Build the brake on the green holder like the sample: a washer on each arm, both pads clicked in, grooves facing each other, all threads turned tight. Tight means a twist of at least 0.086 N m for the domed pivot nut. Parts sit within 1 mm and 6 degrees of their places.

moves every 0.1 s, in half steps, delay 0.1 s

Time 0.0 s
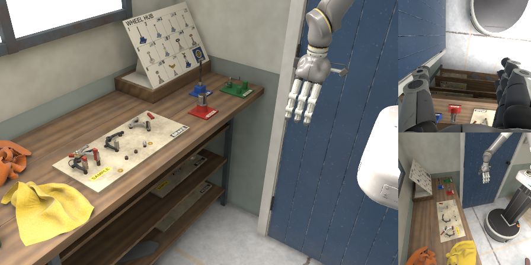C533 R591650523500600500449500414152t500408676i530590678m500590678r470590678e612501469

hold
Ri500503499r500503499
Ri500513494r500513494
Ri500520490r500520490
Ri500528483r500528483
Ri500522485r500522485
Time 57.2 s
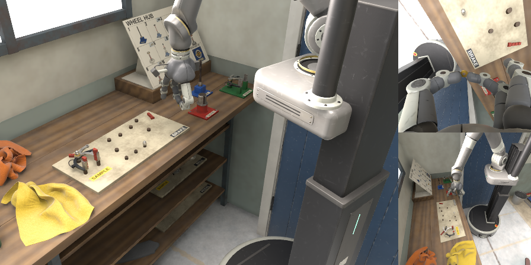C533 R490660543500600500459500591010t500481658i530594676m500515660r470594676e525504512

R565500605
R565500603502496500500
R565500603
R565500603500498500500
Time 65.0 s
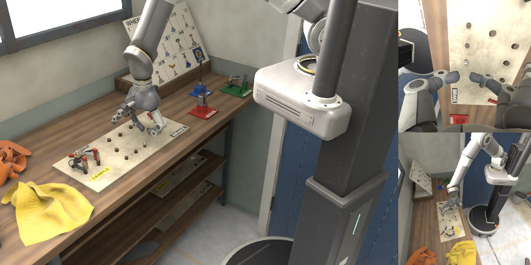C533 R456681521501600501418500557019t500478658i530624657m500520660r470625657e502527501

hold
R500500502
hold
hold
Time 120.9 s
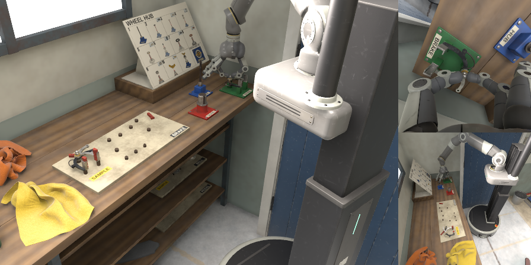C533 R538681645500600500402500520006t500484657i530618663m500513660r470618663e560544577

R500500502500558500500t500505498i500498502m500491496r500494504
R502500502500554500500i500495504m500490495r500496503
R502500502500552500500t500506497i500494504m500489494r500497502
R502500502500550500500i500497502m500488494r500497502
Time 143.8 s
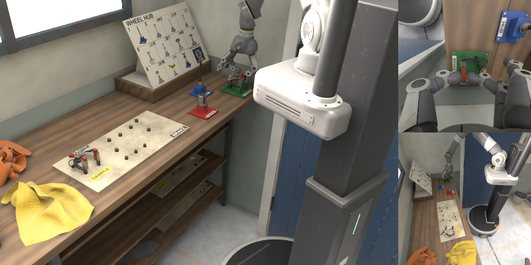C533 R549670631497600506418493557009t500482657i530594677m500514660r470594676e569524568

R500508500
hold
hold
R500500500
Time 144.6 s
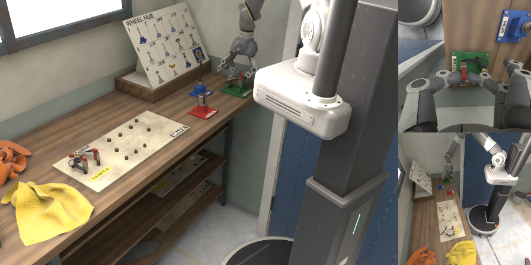C533 R549672631497600506418493557009t500482657i530594677m500514659r470594676e569525569

R498514500
R498516500
R500516498
R502516498
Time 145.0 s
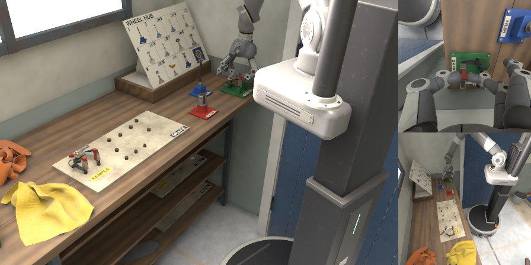C533 R548675631497600506418494557009t500482657i530594677m500514659r470594676e568527570

R500514500
R500510500
hold
hold
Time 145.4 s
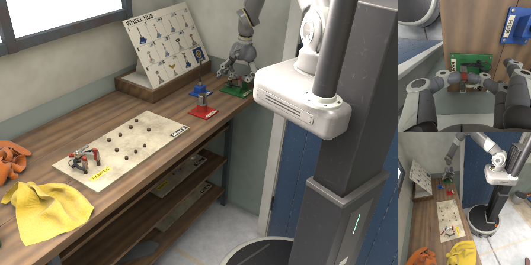C533 R548678631497600506418494557009t500482657i530594677m500514659r470594676e568529571

hold
Rt500503499m500494497
Rt500501500m500499500
Rt500498500m500501500
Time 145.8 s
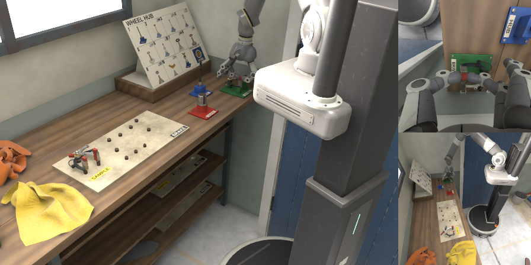C533 R548678631497600506418494557009t500482657i530594677m500514660r470594676e568529571

Rt500497500m500502500
Rt500496499m500503499
Ri500502499m500504499r500502499
Ri500506497m500503500r500506498
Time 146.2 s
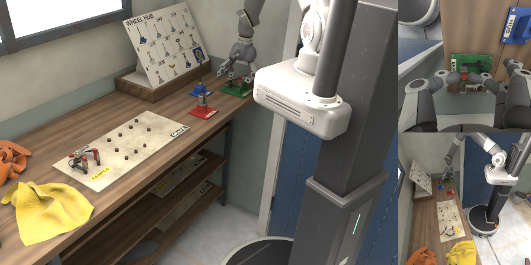C533 R548678631497600506418494557016t500478657i530594677m500518660r470594676e568529571

Ri500517491r500517491
Rt500500501i500520489r500520489
Ri500518488r500519488
R500494500498498498500i500512491r500514490
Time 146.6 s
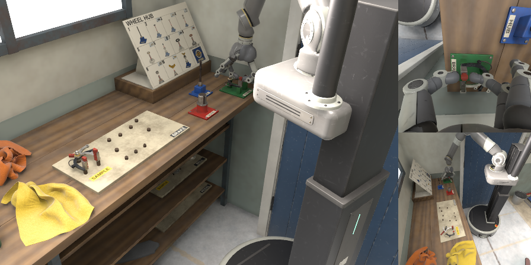C533 R548678631497600506418494557019t500477657i530612667m500520660r470612667e568529571

R500482500i500509492m500501500r500508493
R493476505496500499500i500507494r500505496
R484476511493502497500r500503497
R480486514491500498500r500504496
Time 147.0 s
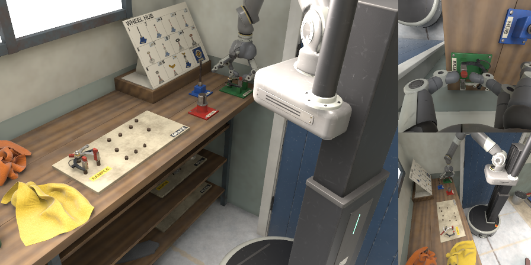C533 R548674631498600504418496557020t500477658i530622659m500520660r470621660e568527570

R484502511r500502498
R491512508498500498500
R496514503
R500514500
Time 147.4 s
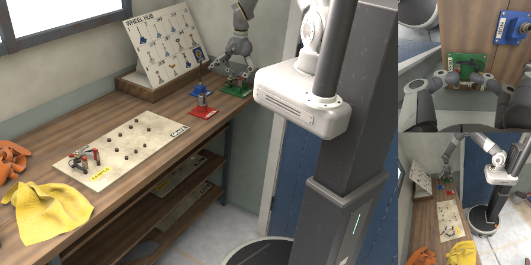C533 R545674634500600500418500557020t500477658i530624657m500521660r470625657e565531572

R502518500
R500524500
R498526500
R498530500t500498504
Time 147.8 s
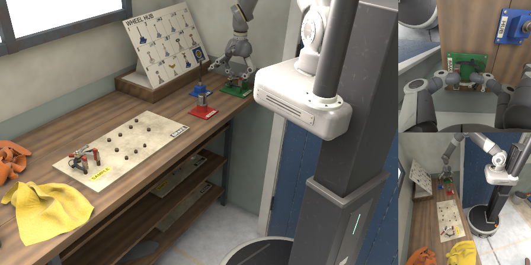C533 R545675634501600500418501557018t500479654i530624657m500521660r470625657e564532572

R498532500t500497506
R498530500
Rt500495508
R500528498t500493510
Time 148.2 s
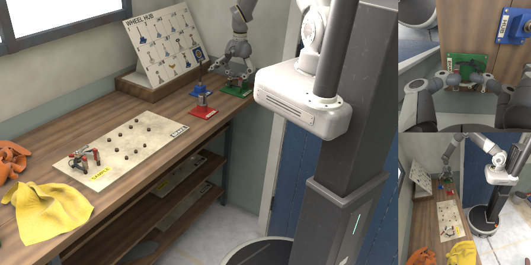C533 R545676634501600500418501557015t500482652i530624657m500521660r470625657e564533573

Rt500491511
Rt500490512
Rt500488513
R502524498t500487513
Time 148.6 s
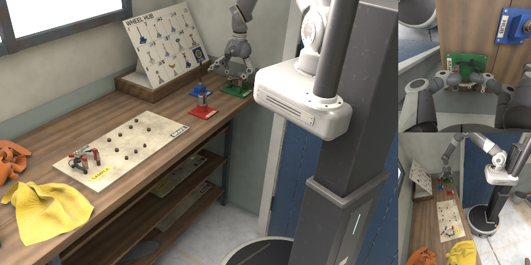C533 R545676634501600500418501557015t500482653i530624657m500521660r470625657e564533573

R502516498t500486513
R503508495t500485513
R505498495
R507484495t500486509
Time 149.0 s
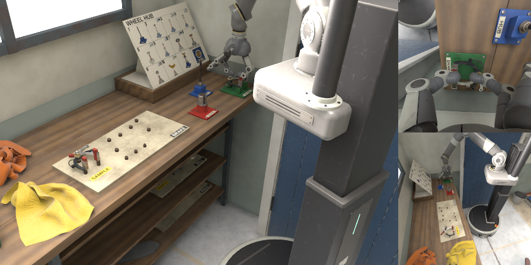C533 R544674634501600500418501557020t500477661i530624657m500521660r470625657e564531572

R505468495
R501444496t500493501m500501500
R495420495t500505494
R478414484500496500500t500509492
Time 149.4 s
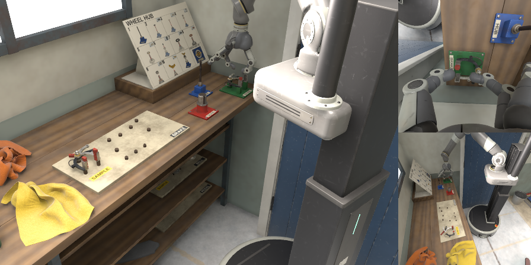C533 R544662633500600500418500557030t500468665i530624657m500521660r470625657e566523567

R454420462500490498500
R430442442499486496500t500505496
R413470429499482496500
R405492423499478496500
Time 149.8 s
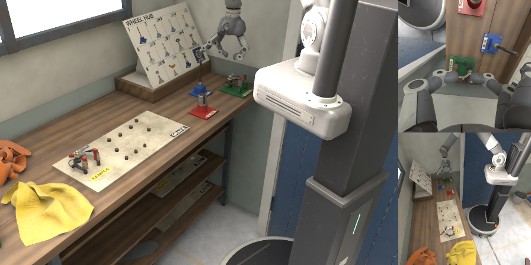C533 R530649621502600501412501548022t500476658i530624657m500521660r470625657e560512556

R405498423499474494500
R405498423501470494500
R407500422501470494500
R405500421501470496500
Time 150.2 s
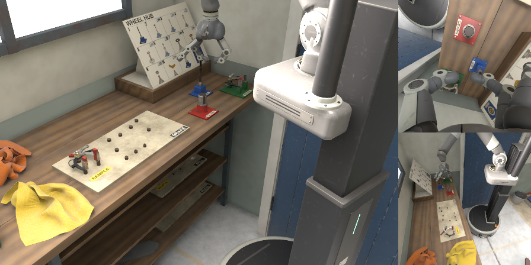C533 R509648604506600502404505528022t500476658i530624657m500521660r470625657e548509548

R405500421501470496500
R405500423503472495500
R405500423503472495500
R405500423503470495500
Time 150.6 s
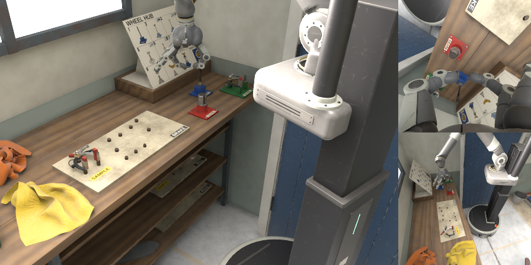C533 R488648586509599506401508506022t500476658i530624657m500521660r470625657e537509540

R407500422503470495500
R407502420503470495500
R405500421504470497500
R405500423504470497500
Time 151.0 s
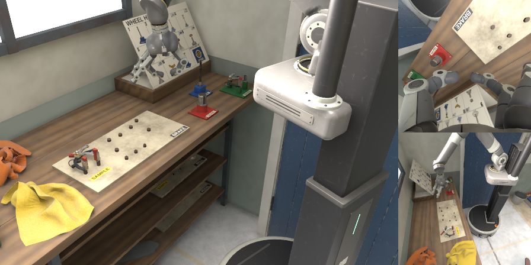C533 R467648569510599511402512483022t500476658i530624657m500521660r470625657e525512531

R409500422504472497500
R407500420506472497500
R407502420506470497500
R407504422504470499500
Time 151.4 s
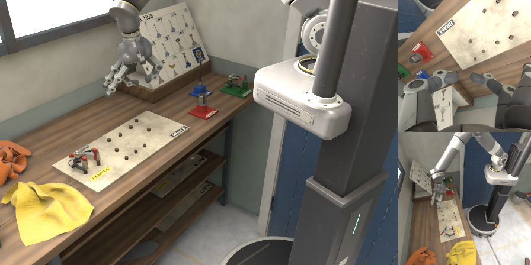C533 R449648553510598516408515464022t500476658i530624657m500521660r470625657e517517524

R407506422504470499500
R408514424506472499500
R407524422506474499500
R419540430504480499500
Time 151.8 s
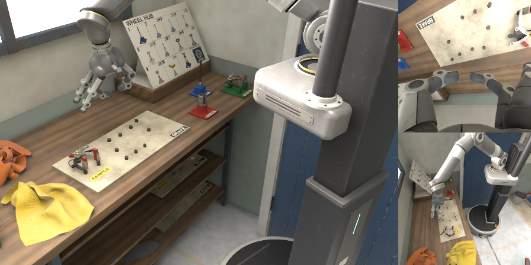C533 R425652534508597522420519443022t500476658i530624657m500521660r470625657e502530512

R434560446502486502500
R454574464502490502500
R476576482500494502500
R491566494
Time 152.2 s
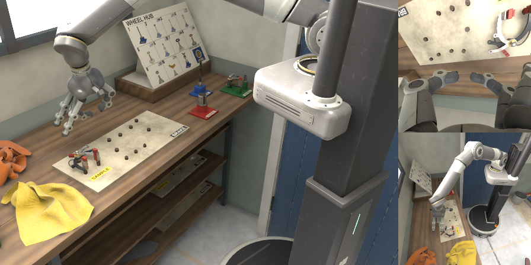C533 R414667524507597524425521437022t500476658i530624657m500521660r470625657e494547506

R500550502
R502530502
R500512502
hold
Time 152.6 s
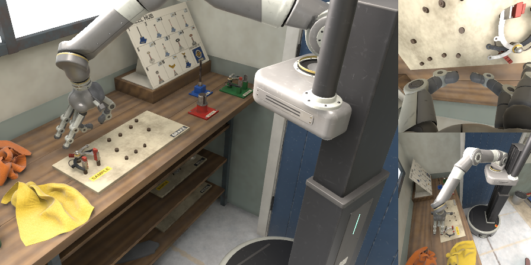C533 R414674524506597524425520437022t500476658i530624657m500521660r470625657e492552506

R502500502
R502500500
hold
R500502500
R498518502
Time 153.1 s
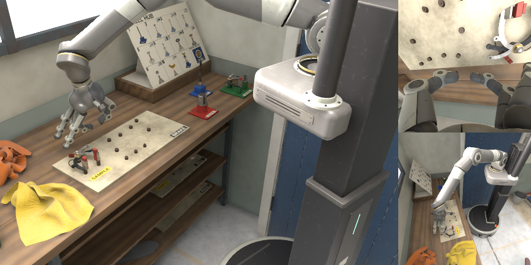C533 R414674524506597524425520437022t500476658i530624657m500521660r470625657e492552506

R498534502
R498536500
R498528500
R500524500
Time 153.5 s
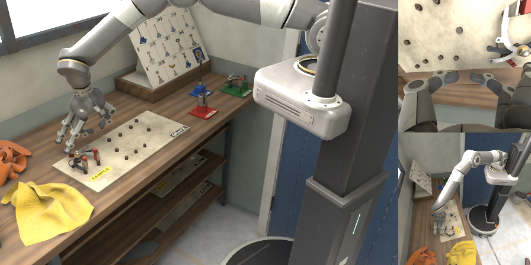C533 R414681525506597524425520437022t500476658i530624657m500521660r470625657e491557506

R500520500
R500516500
R500510502
R502506508
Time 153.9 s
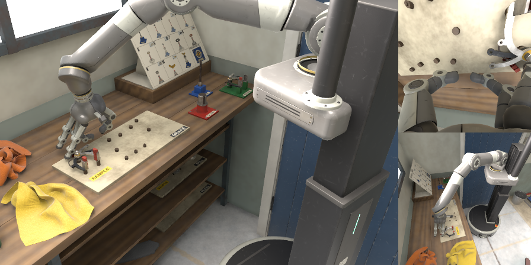C533 R414685525506597524425520437022t500476658i530624657m500521660r470625657e490560506

R501502514
R500500518
R500500518
R500500518
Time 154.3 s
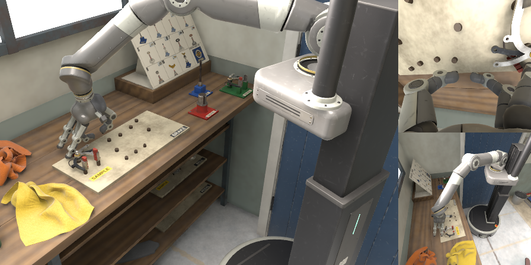C533 R414686528506597524425520437022t500476658i530624657m500521660r470625657e490561508

R499498516
hold
hold
R500490498
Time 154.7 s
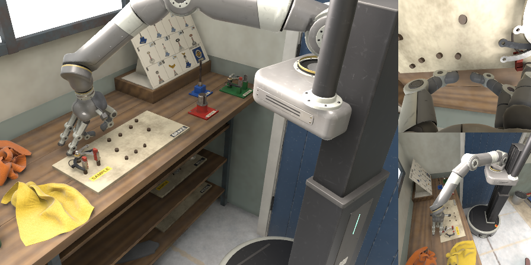C533 R413685531506597524425520437022t500476658i530624657m500521660r470625657e490562509

R500476498
R500464500
R502458500
R500460500
